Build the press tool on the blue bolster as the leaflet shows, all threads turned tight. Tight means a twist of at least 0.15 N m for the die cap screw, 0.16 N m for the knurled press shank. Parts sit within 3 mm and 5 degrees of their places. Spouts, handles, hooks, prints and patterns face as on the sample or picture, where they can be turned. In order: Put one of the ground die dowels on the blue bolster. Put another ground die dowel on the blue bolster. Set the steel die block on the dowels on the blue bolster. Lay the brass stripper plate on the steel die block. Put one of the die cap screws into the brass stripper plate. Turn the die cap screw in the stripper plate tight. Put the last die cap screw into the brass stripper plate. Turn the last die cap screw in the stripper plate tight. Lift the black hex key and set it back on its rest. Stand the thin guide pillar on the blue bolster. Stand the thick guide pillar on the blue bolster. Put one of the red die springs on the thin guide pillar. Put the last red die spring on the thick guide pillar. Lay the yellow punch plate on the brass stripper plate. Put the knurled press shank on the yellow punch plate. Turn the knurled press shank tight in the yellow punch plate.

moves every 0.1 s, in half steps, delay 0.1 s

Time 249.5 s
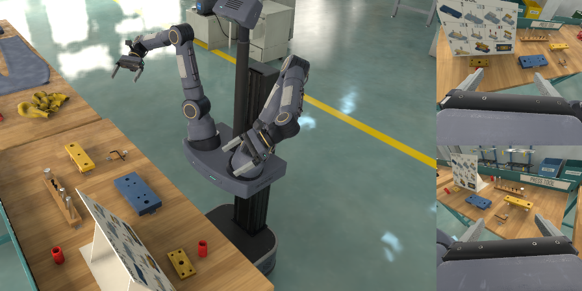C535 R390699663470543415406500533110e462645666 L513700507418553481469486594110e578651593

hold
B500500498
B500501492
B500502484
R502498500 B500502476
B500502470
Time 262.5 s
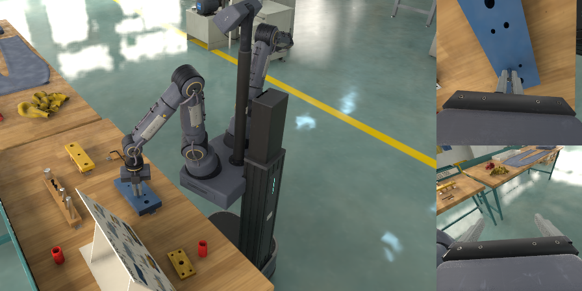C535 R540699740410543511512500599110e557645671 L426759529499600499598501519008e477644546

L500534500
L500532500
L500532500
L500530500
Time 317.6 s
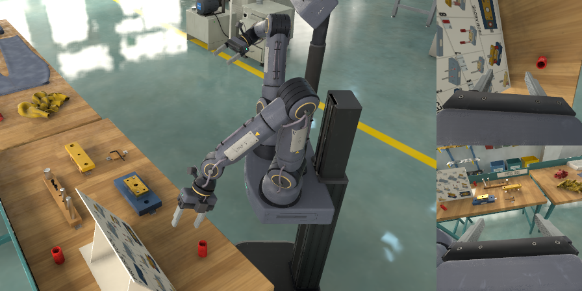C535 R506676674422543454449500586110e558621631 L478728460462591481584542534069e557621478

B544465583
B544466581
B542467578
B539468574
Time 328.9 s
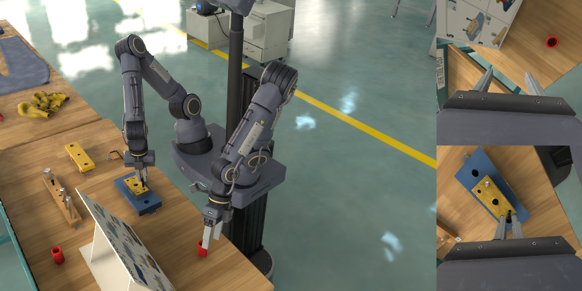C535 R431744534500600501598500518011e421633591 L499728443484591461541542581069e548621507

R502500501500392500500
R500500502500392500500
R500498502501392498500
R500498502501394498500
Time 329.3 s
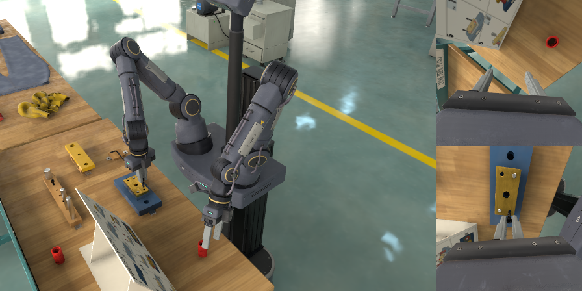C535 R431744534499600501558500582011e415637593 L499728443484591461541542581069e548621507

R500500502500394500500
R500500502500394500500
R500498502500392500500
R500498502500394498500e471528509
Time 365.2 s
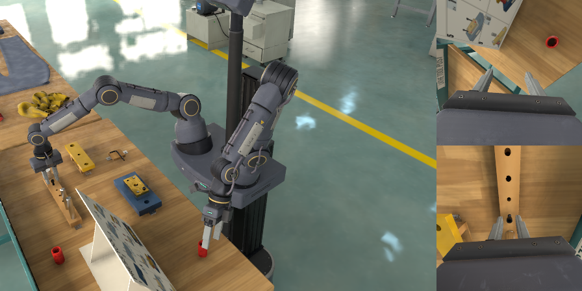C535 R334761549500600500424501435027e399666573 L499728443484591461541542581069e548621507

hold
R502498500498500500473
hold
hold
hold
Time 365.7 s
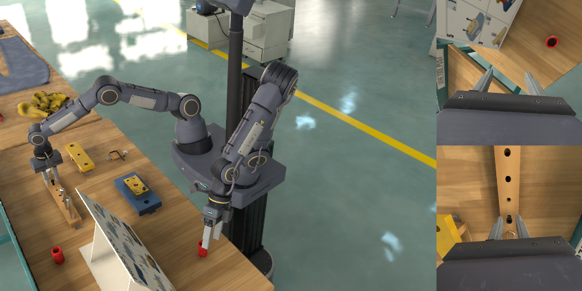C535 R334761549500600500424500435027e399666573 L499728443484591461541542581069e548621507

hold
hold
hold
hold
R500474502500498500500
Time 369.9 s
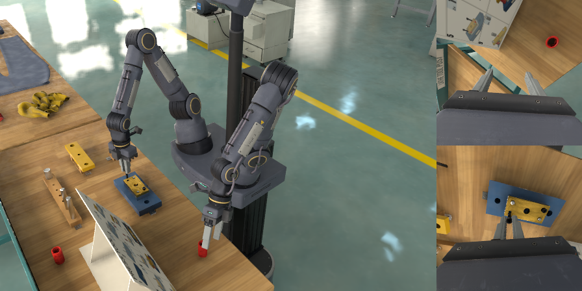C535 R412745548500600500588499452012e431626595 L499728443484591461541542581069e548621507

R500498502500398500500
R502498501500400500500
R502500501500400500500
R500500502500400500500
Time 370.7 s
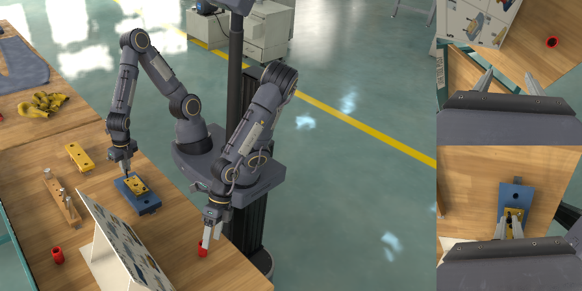C535 R412745548500600500558500582012e424630601 L499728443484591461541542581069e548621507

R502508500500440500500
R500516498500478500500
R500518498
R500516500
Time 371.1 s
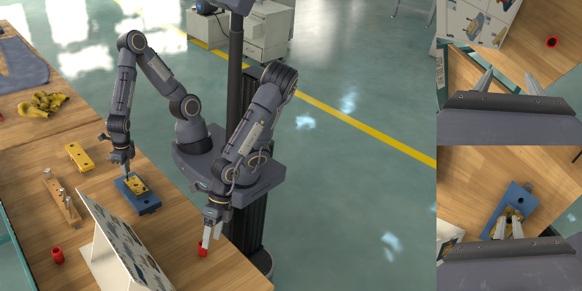C535 R412747548500600500526500597012e421632601 L499728443484591461541542581069e548621507

R502520501
R503526503
R502528501
R502524501
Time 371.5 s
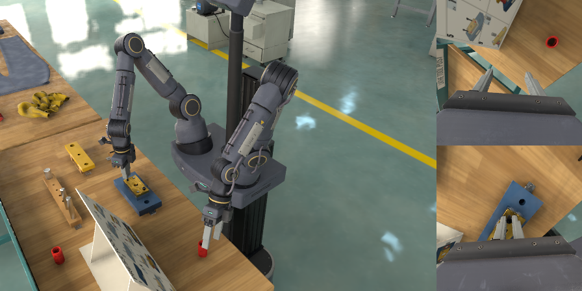C535 R412752547500600500526500597012e419633598 L499728443484591461541542581069e548621507

R502516501
R500512502
hold
hold
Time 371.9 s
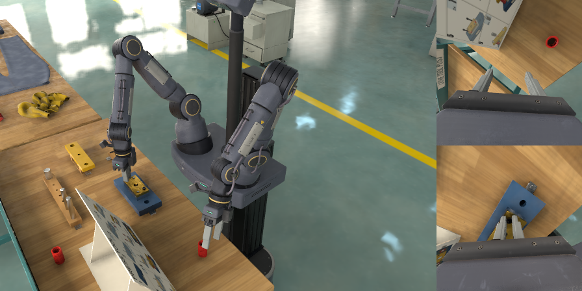C535 R412755548500600500526500597012e417635596 L499728443484591461541542581069e548621507

hold
hold
R500504500500544500500
R500504500500590500500
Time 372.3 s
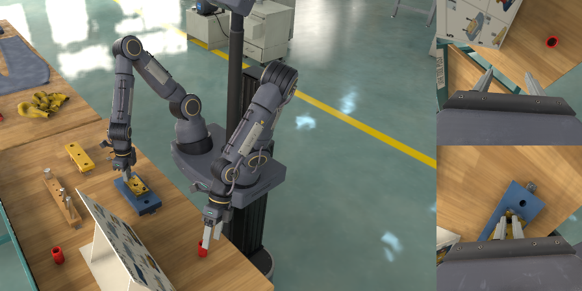C535 R412755548500600500528500596012e417635596 L499728443484591461541542581069e548621507

R500504500500612502500
R500504500500614502500
R500504500498612500500
R500504500498614500500
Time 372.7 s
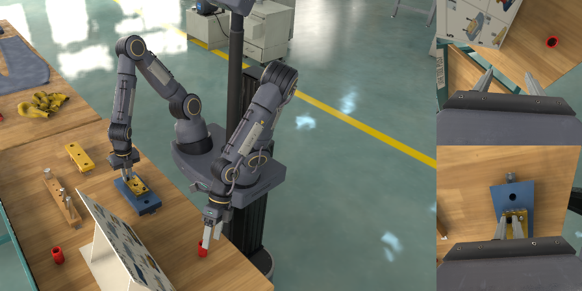C535 R412755548500600500588500548012e422633592 L499728443484591461541542581069e548621507

R500504500498614500500
R500504500500616500500
R500504500500614500500
R500504500500612502500
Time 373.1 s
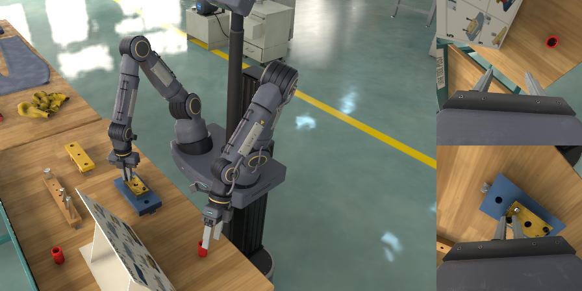C535 R412755548500600500595500469012e427631587 L499728443484591461541542581069e548621507

R500504500500614502500
R500504500498612500500
R500504500498614500500
R500504500500612500500
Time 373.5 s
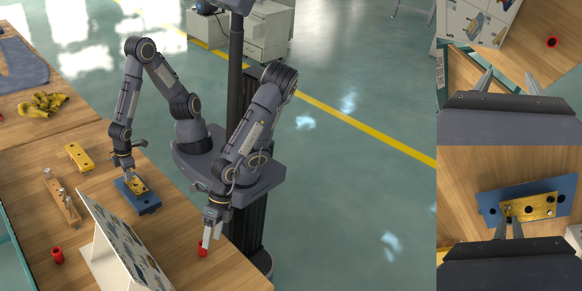C535 R412755548500600500543500410012e432629581 L499728443484591461541542581069e548621507

R500504500500612500500
R500504500500614502500
R500504500500616502500
R500504500499616502500
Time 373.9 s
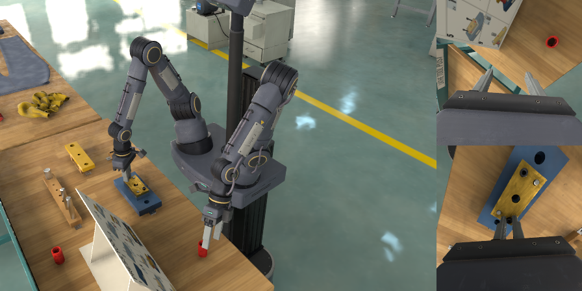C535 R412755548500600500464500407012e439628575 L499728443484591461541542581069e548621507

R500504500498616500500
R500502500498614500500
R500502500500614500500
R500502500500614500500
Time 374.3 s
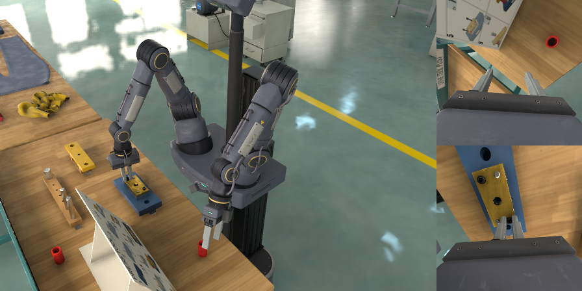C535 R412755548500600500412500453012e446629568 L499728443484591461541542581069e548621507

R500502500500614502500
R502502500500612502500
R502502500499614502500
R502502500498614500500
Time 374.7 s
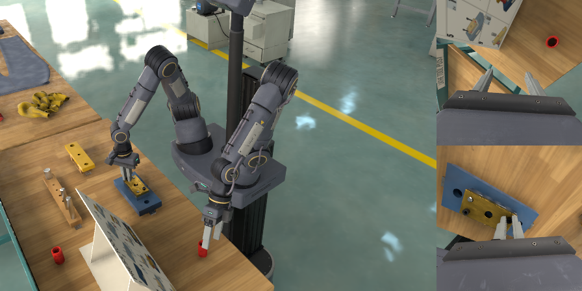C535 R412755548500600500409500541012e454632560 L499728443484591461541542581069e548621507

R502502501500616500500
R502502501500608500510e544534452
R502502500500570500506
hold
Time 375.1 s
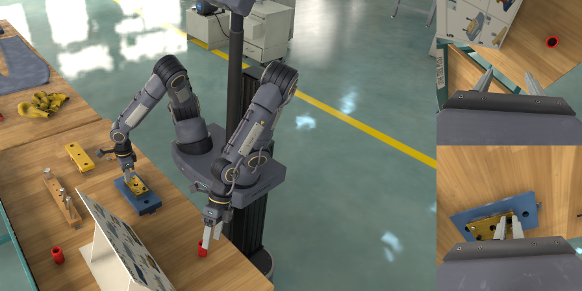C535 R412755548500600500463500593012e462637552 L499728443484591461541542581069e548621507

hold
hold
R500500502
hold
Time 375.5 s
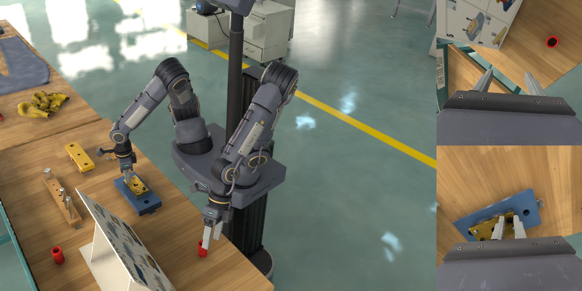C535 R412756547500600500467500594018e464638550 L499728443484591461541542581069e548621507

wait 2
R500500502500456500500
R500500502500412500500
R500498502498390500500
R500498502500386500500
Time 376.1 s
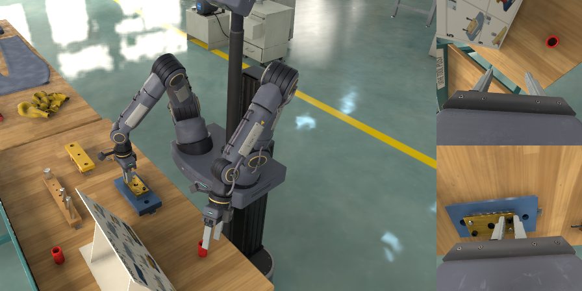C535 R412756547500600500441500581018e461636553 L499728443484591461541542581069e548621507

R500498502500388500500
R500500502500390500500
R500500502500388500500
R500500502500388500500
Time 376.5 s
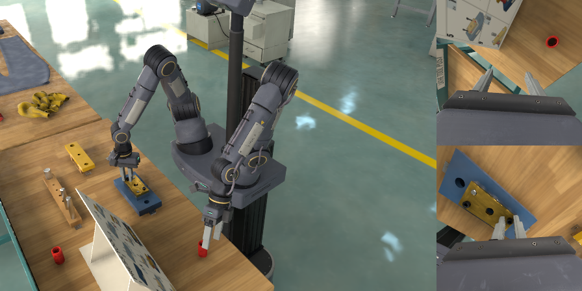C535 R412756547500600500400500501018e453631561 L499728443484591461541542581069e548621507

R500498502500390500500
R500498502500390500500
R501498504500388498500
R500500502500386498500
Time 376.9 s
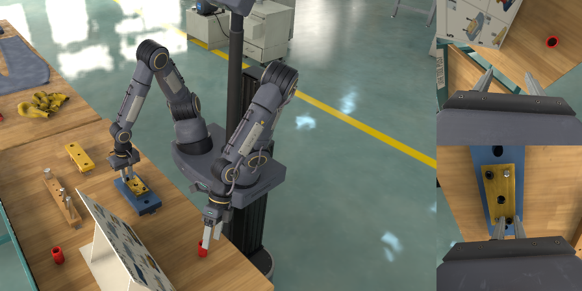C535 R412756547500600500430500429018e446629568 L499728443484591461541542581069e548621507

R500500502500390500500
R500498502500388500500
R500498502500388500500
R500500502500388500500
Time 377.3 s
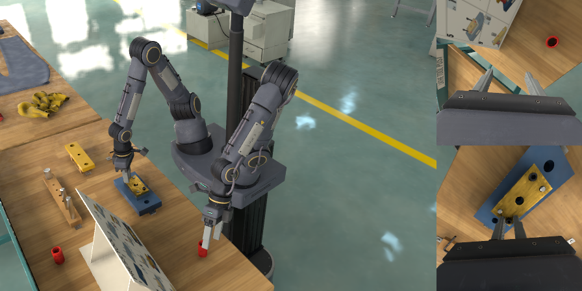C535 R412756547500600500504500400018e438629575 L499728443484591461541542581069e548621507

R500500502500390500500
R500498502500390500500
R500498502500390500500
R500500502500392500500
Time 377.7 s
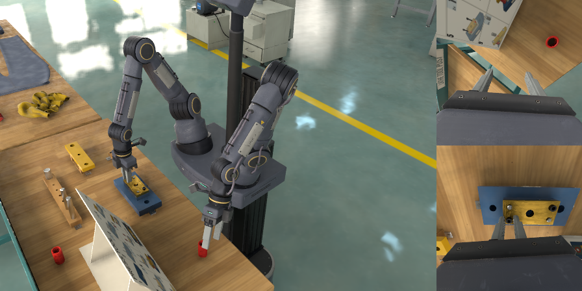C535 R412756547500600500575500434018e432629582 L499728443484591461541542581069e548621507

R500500502500390500500
R500500502500390500500
R502498501500390500500
R502498501500390500500
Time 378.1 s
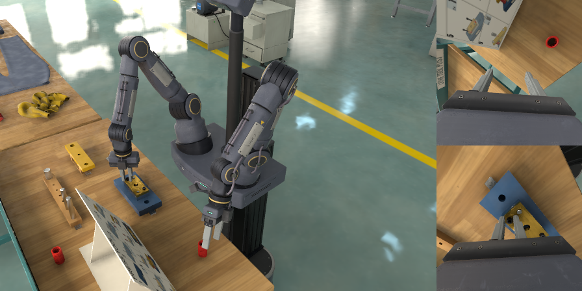C535 R412756547500600500600500508018e426631587 L499728443484591461541542581069e548621507

R500500502500388500500
R500500502500390500500
R500498502500390500500
R500498502500390500500
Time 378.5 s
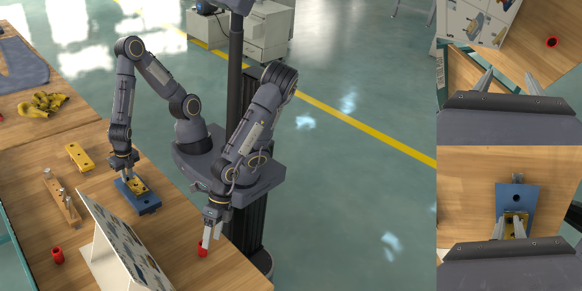C535 R412756547500600500563500578018e420633592 L499728443484591461541542581069e548621507

R500500502500388500500
R502500501500390500500
R502500501500388500500
R500500502500388500500
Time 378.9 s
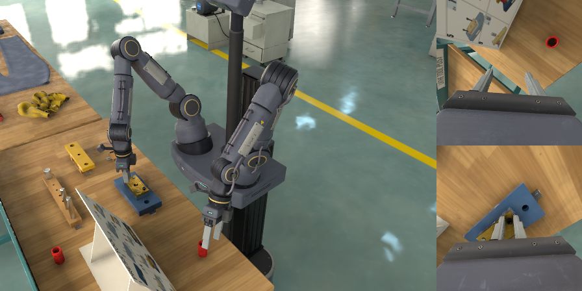C535 R412756547500600500487500599018e416636596 L499728443484591461541542581069e548621507

R500500502500388500500
R500498502500386500500
R502498501500388500500
R502498501500398500500
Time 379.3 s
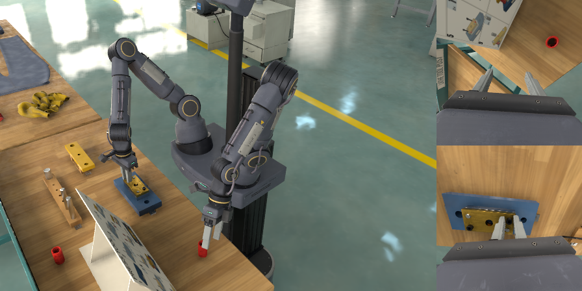C535 R412756547500600500419500559018e411640600 L499728443484591461541542581069e548621507

R500500502500434500500
R500500502500474500500
hold
R502498501500500500482
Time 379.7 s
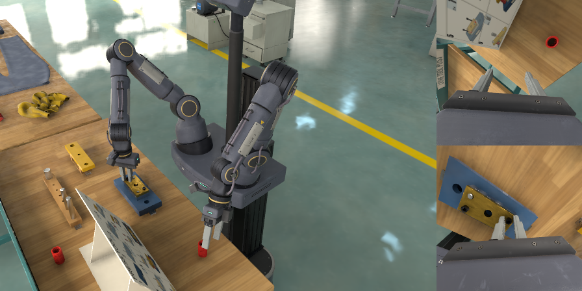C535 R412756547500600500403500523018e409642603 L499728443484591461541542581069e548621507

hold
hold
hold
hold
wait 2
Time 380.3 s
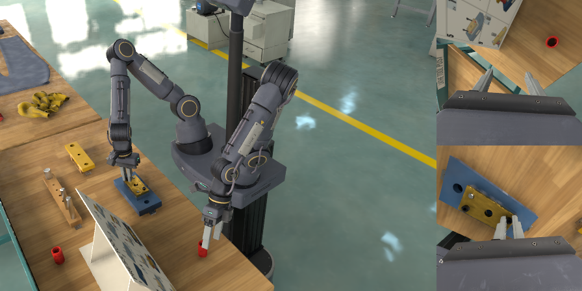C535 R412756548500600500403500523012e409642603 L499728443484591461541542581069e548621507

hold
R500500500498546500500
R500500500498590500500
R500500500500608500500
R500500500500608500500
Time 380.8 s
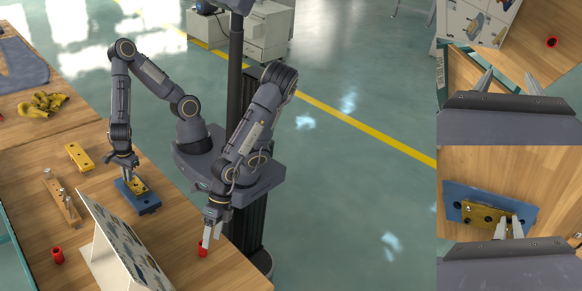C535 R412756548500600500420500560012e411640601 L499728443484591461541542581069e548621507

R500500500498610500500
R500500500498612500500
R500500500500610500500
R500500500500612500500
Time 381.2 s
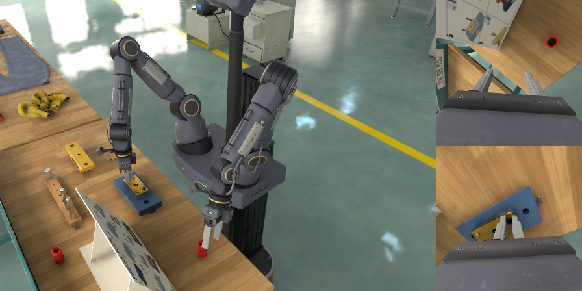C535 R412756548500600500487500599012e415637598 L499728443484591461541542581069e548621507

R500500500500612500500
R500500500500610502500
R500500500500608502500
R500500500500610500500
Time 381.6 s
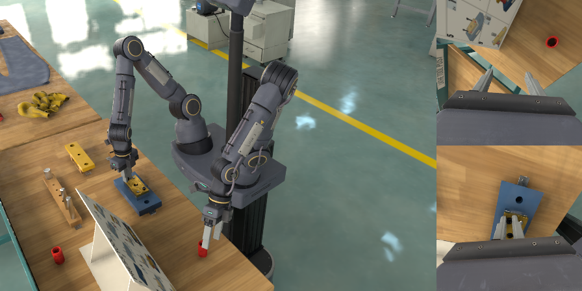C535 R412756548500600500562500578012e419634593 L499728443484591461541542581069e548621507

R500500500498610500500
R500500500499610502500
R500500500500610500500
R500500500500608500500
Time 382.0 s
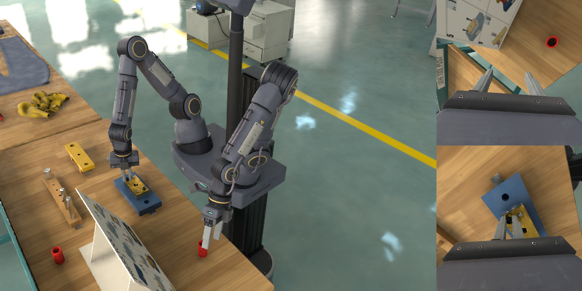C535 R412756548500600500599500510012e424632589 L499728443484591461541542581069e548621507

R500500500500612502500
R500500500499610502500
R500500500499610502500e533492467
R500500500498612500500
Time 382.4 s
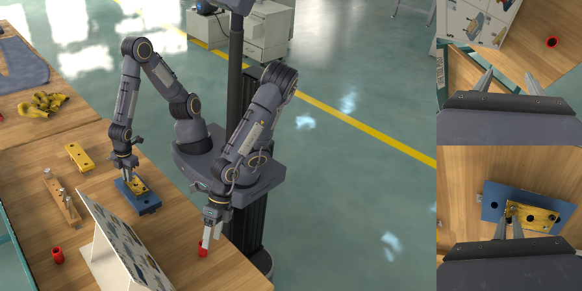C535 R412756548500600500577500436012e429630584 L499728443484591461541542581069e548621507

R500500500500612500500
R500500500500612500500
R500500500500610500500
R500500500500610502500
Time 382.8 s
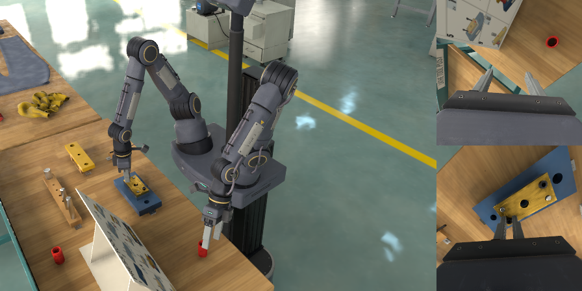C535 R412756548501600500507500400012e435629578 L499728443484591461541542581069e548621507

R500500500500610502500
R500500500499608502500
R500500500498610500500
R500500500500610500500
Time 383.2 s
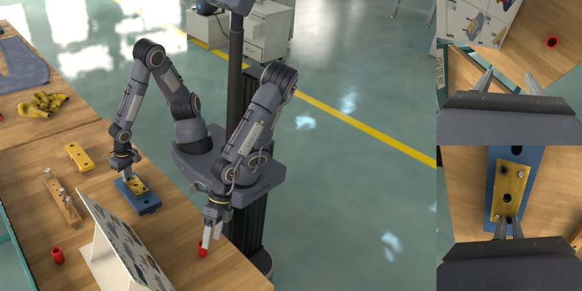C535 R412756548500600500433500425012e442629571 L499728443484591461541542581069e548621507

R500500500500608502500
R500500500500612502500
R502500500500612500500
R502500500498610500500
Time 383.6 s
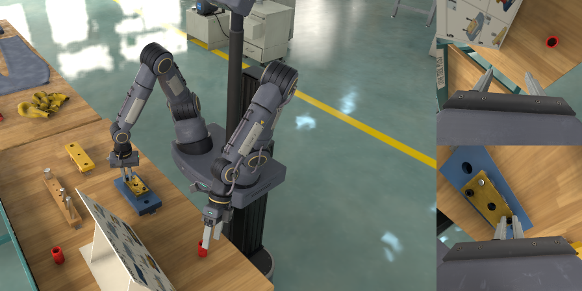C535 R412756548500600500400500497012e450631564 L499728443484591461541542581069e548621507

R502500500500608502500
R502500500500612500500
R502500500500610500500
R502500500500604500510
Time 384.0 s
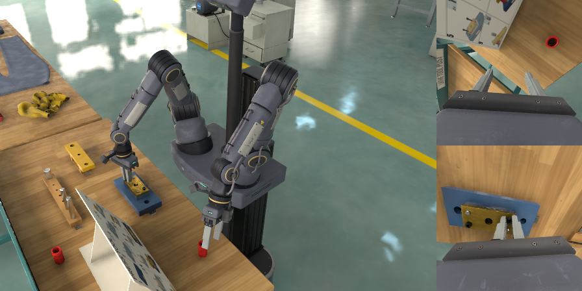C535 R412756548500600500428500569012e457634556 L499728443484591461541542581069e548621507

R502500500500564500506
hold
hold
R501500504500500500500
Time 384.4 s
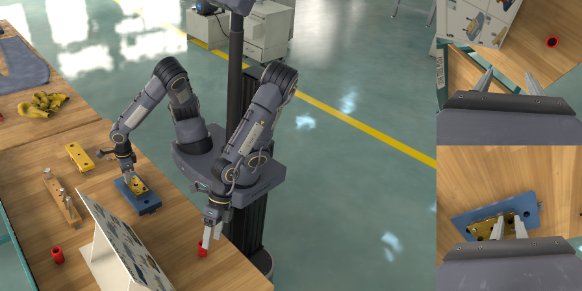C535 R412756547500600500459500591022e463638550 L499728443484591461541542581069e548621507

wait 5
R501500504
hold
hold
hold
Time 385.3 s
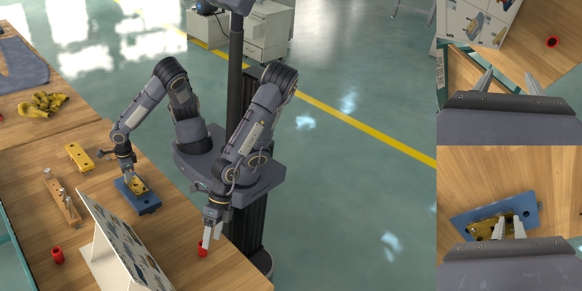C535 R412756548500600500459500591018e462638550 L499728443484591461541542581069e548621507

R500498502500456500500
R500498502500410500500
R500498502498390500500
R499500502498390500500
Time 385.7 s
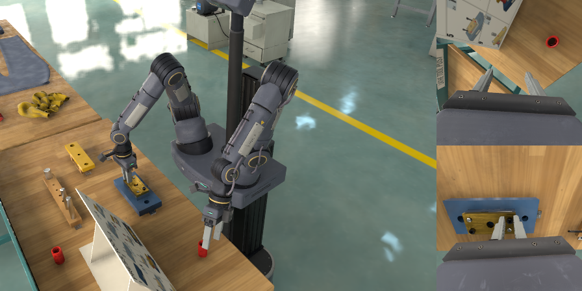C535 R412756547500600500427500568018e460636553 L499728443484591461541542581069e548621507

R501500504500388500500
R500500502500388500500
R500498502500390500500
R500498502500388500500
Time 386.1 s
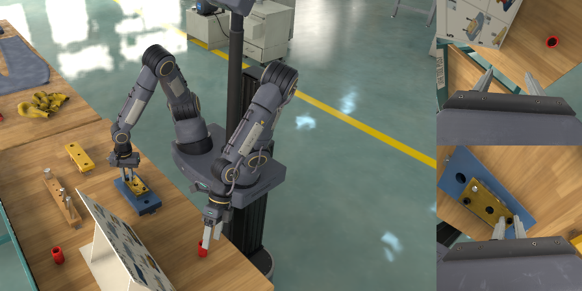C535 R412756547500600500400500494018e452631561 L499728443484591461541542581069e548621507

R500498502500392500500
R500500502500390500500
R500500502500388500500
R500498502500390500500
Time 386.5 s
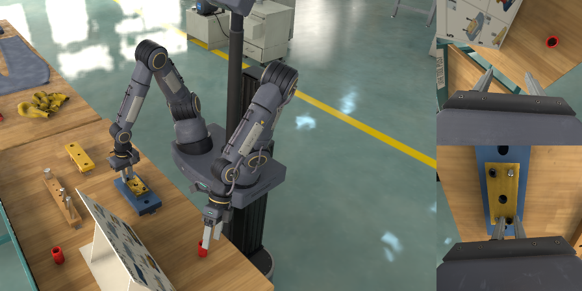C535 R412756547500600500435500424018e444629569 L499728443484591461541542581069e548621507

R501498504500392500500
R501500504500390500500
R500500502500392500500
R500498502500392500500
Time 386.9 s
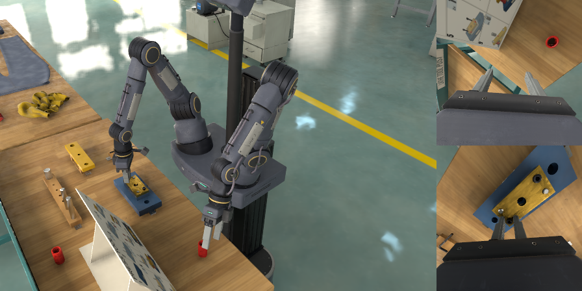C535 R412756548499600500509500400018e438629575 L499728443484591461541542581069e548621507

R500498502502388500500
R500500502502388500500
R500500502500390500500
R500498502500390500500
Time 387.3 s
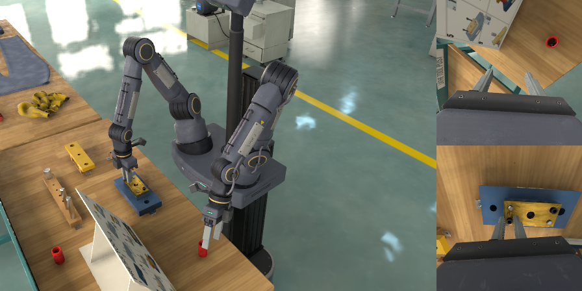C535 R412756548500600500578500437018e431630581 L499728443484591461541542581069e548621507

R502498501500390500500
R500500502500390500500
R500500502500390500500
R500500502500392500500
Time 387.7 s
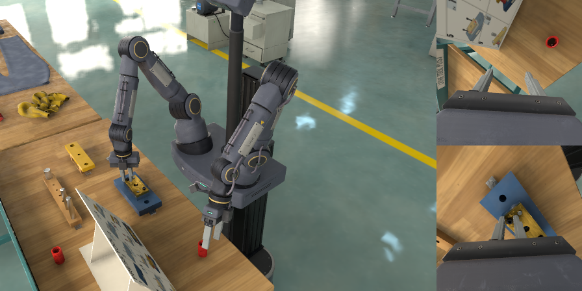C535 R412756548500600500599500512018e425631587 L499728443484591461541542581069e548621507

R502500501500388500500
R502498501500390500500
R500498502502390500500
R500500502500392500500
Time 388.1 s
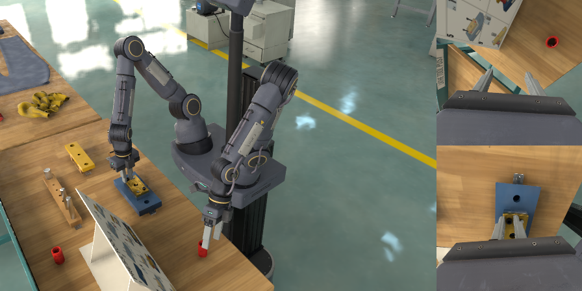C535 R412756548500600500560500580018e420634592 L499728443484591461541542581069e548621507

R500500502500390500500
R500500502500390500500
R500498502500390500500
R502498501500390500500
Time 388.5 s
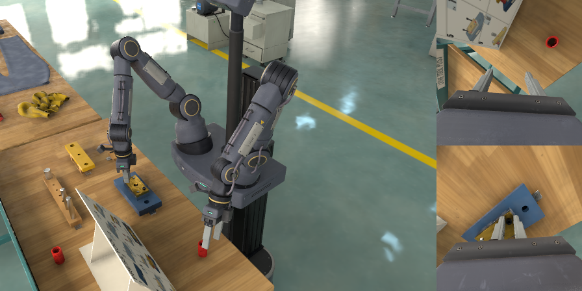C535 R412756548500600500485500599018e415637596 L499728443484591461541542581069e548621507

R502500501500390500500
R500500500500390500500
R500500502500390500500
R502498501500396500500
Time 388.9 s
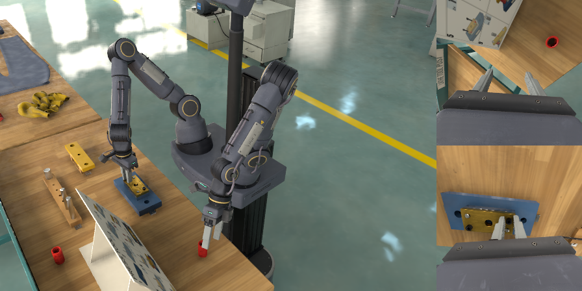C535 R412756548500600500419500559018e411640600 L499728443484591461541542581069e548621507

R502498501500432500500
hold
hold
R500500502500500500482
